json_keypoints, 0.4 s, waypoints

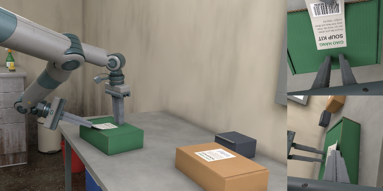R 618 11 94, 81 -49 -32, -37 0 -93, 0. L 759 6 90, 10 0 -99, 0 100 0, 22. Base. Camera 100 -1003 434, 61 77 -19, 79 -61 4
{"right": {"points": [520.5, 70.0, 132.3, 621.4, 11.1, 102.8, 613.9, 11.1, 84.3]}, "left": {"points": [747.1, 5.9, 209.3, 759.4, 27.2, 90.0, 759.5, -14.6, 89.9]}, "base": [0.0, 0.0, 0.000]}

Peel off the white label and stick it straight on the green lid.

{"right": {"points": [526.5, 70.1, 99.7, 627.0, 10.4, 70.4, 619.4, 10.4, 51.6]}, "left": {"points": [746.0, 5.6, 208.6, 758.0, 26.3, 89.1, 758.1, -15.5, 89.2]}, "base": [-0.1, 0.0, 0.000]}
